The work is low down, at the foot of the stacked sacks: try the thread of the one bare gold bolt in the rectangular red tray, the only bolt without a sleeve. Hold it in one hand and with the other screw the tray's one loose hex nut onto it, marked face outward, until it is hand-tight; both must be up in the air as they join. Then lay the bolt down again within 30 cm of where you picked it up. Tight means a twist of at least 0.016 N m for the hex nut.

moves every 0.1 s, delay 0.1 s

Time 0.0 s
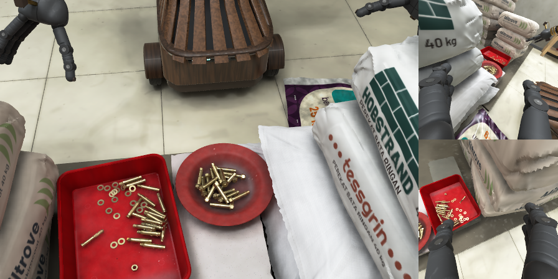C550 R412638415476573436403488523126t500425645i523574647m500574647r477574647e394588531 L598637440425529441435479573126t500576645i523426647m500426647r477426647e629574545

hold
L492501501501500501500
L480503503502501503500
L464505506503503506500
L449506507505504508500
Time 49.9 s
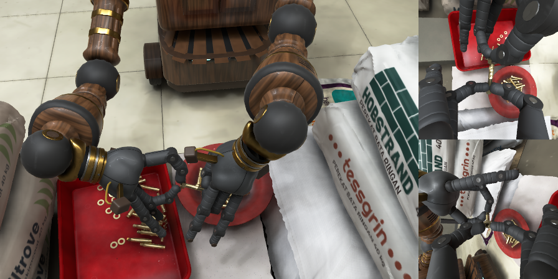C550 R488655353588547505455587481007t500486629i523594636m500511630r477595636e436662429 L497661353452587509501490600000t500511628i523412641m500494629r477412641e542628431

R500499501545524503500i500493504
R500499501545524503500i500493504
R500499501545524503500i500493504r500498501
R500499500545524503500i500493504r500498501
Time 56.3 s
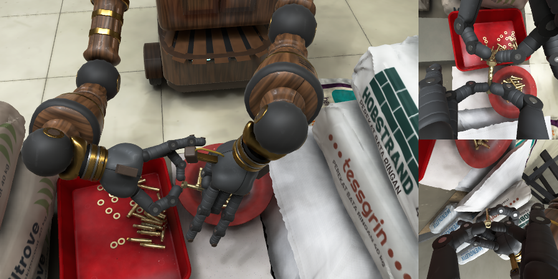C550 R488655353588547505523448582007t500487629i523584643m500511630r477579645e436662429 L497661353452587509501490600000t500511628i523412641m500494629r477412641e542628431

R501499500499499500500t500502499i500502499m500496499
R501499500498499500500t500499500i500501500m500500501r500501499
R500500501492496499500t500498500m500502500
R500500501484491499500t500497500m500503500
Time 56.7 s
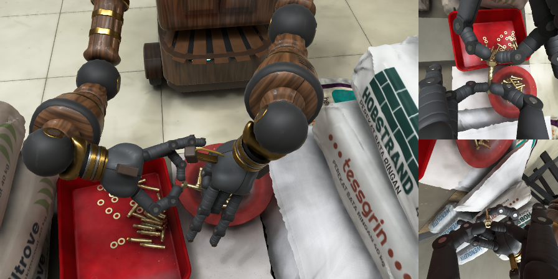C550 R488655354588547505521452585008t500486629i523585643m500512631r477578645e436662429 L497661353452587509501490600000t500511628i523412641m500494629r477412641e542628431

R500500500473486498500t500496500i500499500m500504500r500501500
R500499500463480498500i500502499m500503500r500503499
R499500500457477498500i500508495r500509495
R500499500456477497500i500512492r500514492
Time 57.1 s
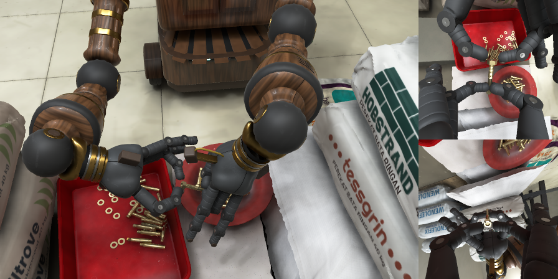C550 R488655354588547505494501600015t500483629i523587641m500515631r477582643e436662429 L497661353452587509501490600000t500511628i523412641m500494629r477412641e542628431

R500501500456477497500i500511492r500514492
R500501500455476497500i500509493r500512492
R500500500455476497500i500507494r500509493
R500499500456476497500
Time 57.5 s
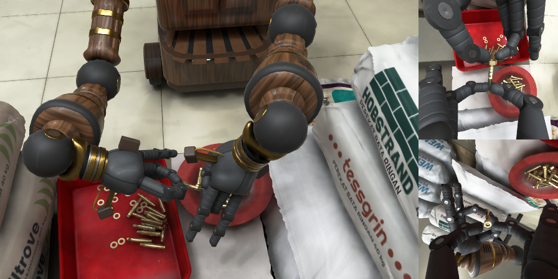C550 R488655354588547505466555576015t500482629i523598633m500516630r477597634e436662429 L497661353452587509501490600000t500511628i523412641m500494629r477412641e542628431

R499499499456477497500i500504497
R500499499456477497500i500504496r500504496
R500500500455477497500i500503497r500503497
R500500500455476497500
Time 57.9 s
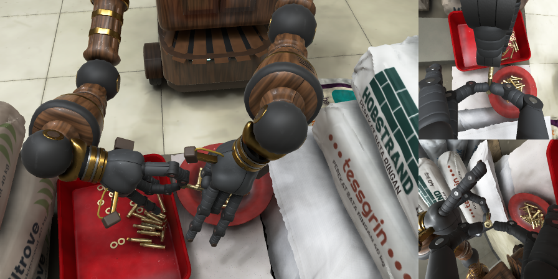C550 R488655353588547505453588502015t500482629i523602630m500516630r477600632e436662429 L497661353452587509501490600000t500511628i523412641m500494629r477412641e542628431

R500500499456476497500
R500499499456477497500
R500499500456477497500
R500499500461479498500
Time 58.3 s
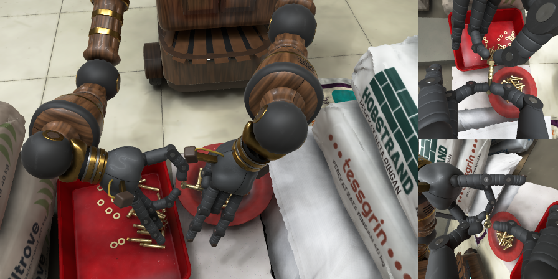C550 R488655353588547505468567433015t500482629i523603629m500516630r477600632e436661429 L497661353452587509501490600000t500511628i523412641m500494629r477412641e542628431

R500499500477488499500
hold
R500500500
hold
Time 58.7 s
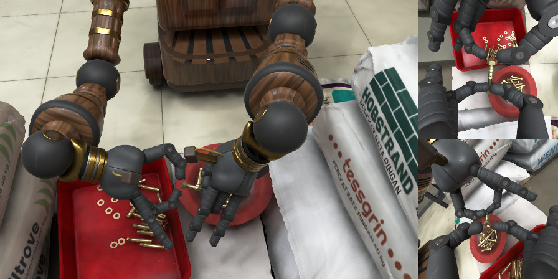C550 R488655353588547505477552418015t500482629i523603629m500516630r477600632e436661429 L497661353452587509501490600000t500511628i523412641m500494629r477412641e542628431

Rt500505500m500495500
R500500500501500500500
Rt500505500m500495500
R500499500502501500500t500499500m500499500
R500499500504503500500t500501499i500498502m500497498r500502498
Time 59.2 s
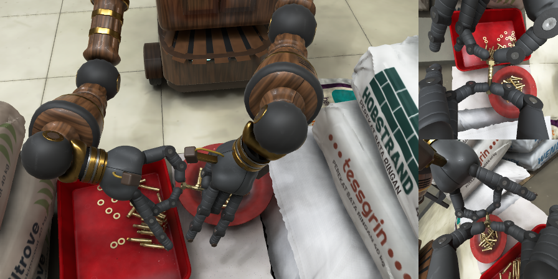C550 R488655353588547505477553419007t500486629i523603629m500511631r477600632e436661429 L497661353452587509501490600000t500511628i523412641m500494629r477412641e542628431

R500499501509505501500t500503498i500494505m500494497r500499501
R500500501518509501500t500505497m500492496r500495504
R500500500530516502500i500494505r500494505
R500500500540522503500t500505497i500494505r500493505
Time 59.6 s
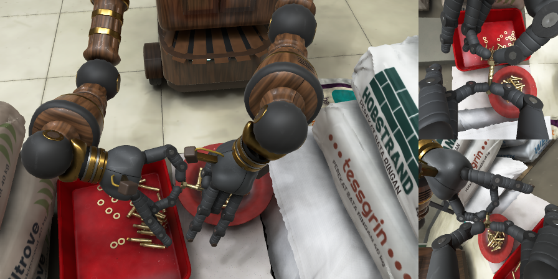C550 R488655353588547505468569435007t500486629i523598633m500511630r477597634e436661429 L497661353452587509501490600000t500511628i523412641m500494629r477412641e542628431

R500500501544524503500i500493505r500494504
R500500501545524503500i500493505
R500499501545524503500i500493504r500495503
R501499501545524503500i500493504r500494504
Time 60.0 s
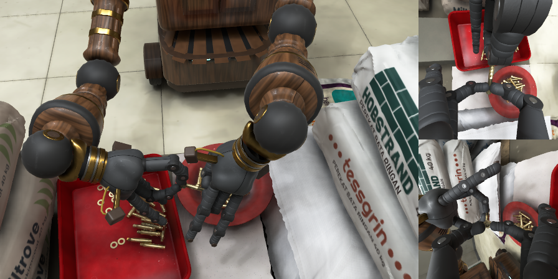C550 R488655353588547505453587513007t500486629i523589639m500511630r477589640e436662429 L497661353452587509501490600000t500511628i523412641m500494629r477412641e542628431

R501499501545524502500i500494504r500494503
R501499501545524502500i500494503r500496502
R500499501545524503500
R500499501546524503500i500498501r500496502
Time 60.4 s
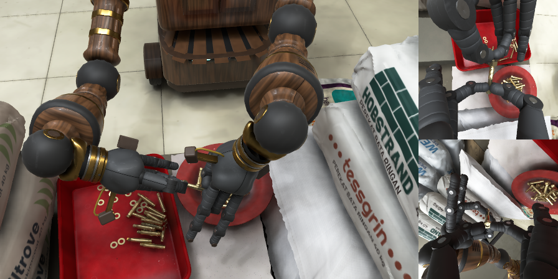C550 R488655354588547505468553579007t500486629i523581644m500511630r477583643e436662429 L497661353452587509501490600000t500511628i523412641m500494629r477412641e542628431

R501499501545524503500i500497501
R501499500545524503500
R501499500545524503500
R501499500545524503500
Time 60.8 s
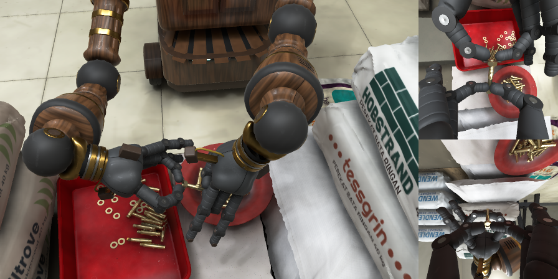C550 R488655354588547505501488599007t500486629i523578645m500511630r477580645e436662429 L497661353452587509501490600000t500511628i523412641m500494629r477412641e542628431

R501499500544523503500
R501499500530516502500
R500499500512506500500
hold
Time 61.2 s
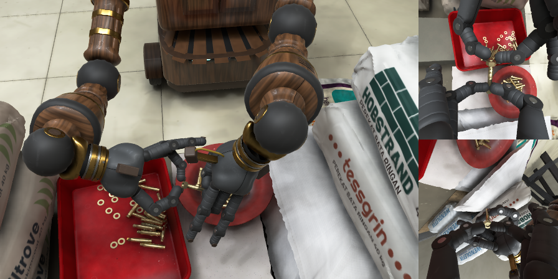C550 R488655354588547505523447582007t500486629i523578645m500511630r477580645e436662429 L497661353452587509501490600000t500511628i523412641m500494629r477412641e542628431

R500499500500500500500
hold
Rt500504498i500499500m500493496r500499500
R501500500499500500500t500502499m500497498
R501500500497499500500t500499500i500501500m500501500r500501500
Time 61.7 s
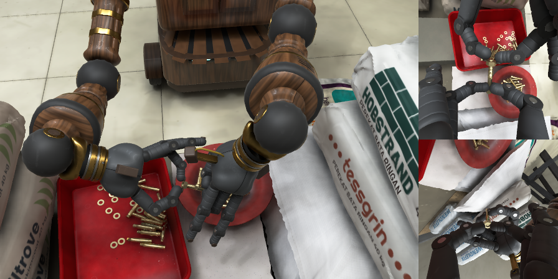C550 R488655354588547505523447582007t500486629i523578645m500511630r477579645e436662429 L497661353452587509501490600000t500511628i523412641m500494629r477412641e542628430

R500500500490495499500t500498500i500501500m500502500r500501500
R500500501482490499500t500496500m500504500
R499500501471484498500i500501499m500505500r500501499
R500499500461479498500t500498500i500512493r500512493
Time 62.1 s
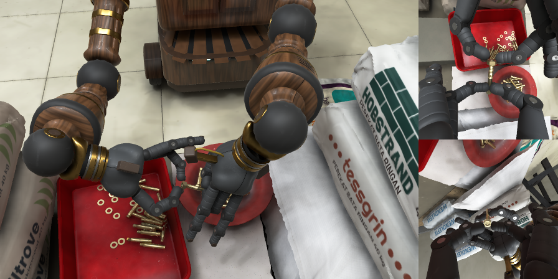C550 R488655354588547505513465593011t500484629i523579645m500513630r477580645e436662429 L497661353452587509501490600000t500511628i523412641m500494629r477412641e542628431

R500500500457477497500i500514492r500514492
R500500500456477497500i500514492r500513491
R499501500456477497500i500511493r500510492
R499500500455476497500i500510493r500508493
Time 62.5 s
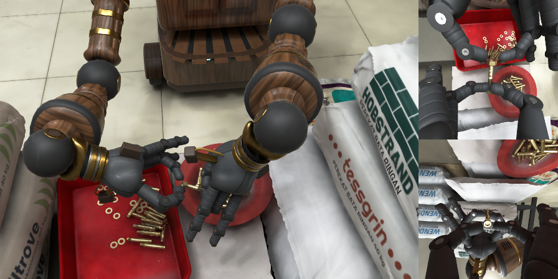C550 R488655354588547505480528594016t500482629i523593637m500516630r477593637e436662429 L497661353452587509501490600000t500511628i523412641m500494629r477412641e542628431

R500500500455476497500i500508494r500508494
R500499499456477497500
R500499499456477497500i500502498
R500500499455476497500
